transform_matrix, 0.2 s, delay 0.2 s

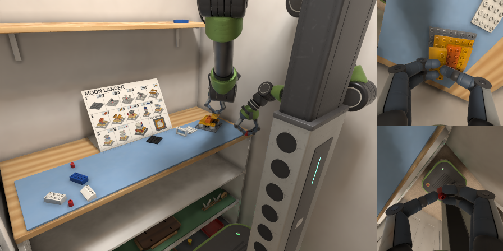R 223 -171 73, 0 0 -100, -67 -74 0, 5, tips 0 -11 129, 12 11 130, -12 11 130. L 468 -192 97, 1 1 -100, 88 47 1, 0, tips 0 8 130, 12 -8 131, -12 -8 131. Base. Camera -396 727 626, 69 -58 -44, -63 -77 3
right matrix: 0.743 -0.669 0.000 0.223 -0.669 -0.743 0.004 -0.171 -0.003 -0.003 -1.000 0.073; gripper: 0.005; thumb: 0.000 -0.011 0.129; index: 0.012 0.011 0.130; middle: -0.012 0.011 0.130
left matrix: -0.469 0.883 0.007 0.468 0.883 0.469 0.005 -0.192 0.001 0.008 -1.000 0.097; gripper: 0.000; thumb: 0.000 0.008 0.130; index: 0.012 -0.008 0.131; middle: -0.012 -0.008 0.131
base: 0.000 0.000 0.000

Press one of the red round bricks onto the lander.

right matrix: 0.743 -0.669 0.000 0.223 -0.669 -0.743 0.005 -0.171 -0.003 -0.004 -1.000 0.073; gripper: 0.000; thumb: 0.000 -0.006 0.126; index: 0.012 0.006 0.127; middle: -0.012 0.007 0.129
left matrix: -0.427 0.904 0.028 0.464 0.904 0.427 0.019 -0.191 0.005 0.034 -0.999 0.071; thumb: 0.000 0.002 0.126; index: 0.012 -0.005 0.128; middle: -0.012 -0.003 0.128
